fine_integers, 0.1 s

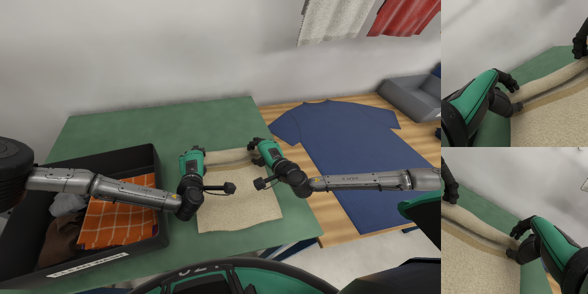R 451 -213 896, 53 18 -83, 84 0 54, 30, tips 15 25 124, 24 69 126, 6 70 125, -10 41 63, -21 39 58. L 452 -25 898, 53 -17 -83, -84 0 -54, 30, tips 15 -24 124, 24 -69 126, 6 -70 125, -10 -41 63, -21 -39 58. Base. Head -11 49. Camera 90 -16 1410, 63 -13 -77, -20 -98 1
45076,-21298,89594,19003,20104,7424,3010,1522,2451,12426,2362,6940,12563,644,6983,12537,-1027,4103,6268,-2137,3892,5802,45218,-2537,89829,-19115,20021,-7439,2980,1479,-2434,12429,2407,-6874,12562,644,-6955,12536,-989,-4081,6283,-2118,-3874,5834,0,0,0,-1992,8483

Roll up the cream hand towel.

44801,-21284,89657,19988,20879,6310,3222,1522,2351,12426,2355,7074,12481,621,7009,12512,-1027,4082,6455,-2137,3892,6002,44943,-2524,89794,-20098,20791,-6310,3256,1461,-2253,12441,2407,-7074,12562,637,-7112,12545,-989,-4075,6463,-2086,-3868,5896,2,0,-1,-1991,8480
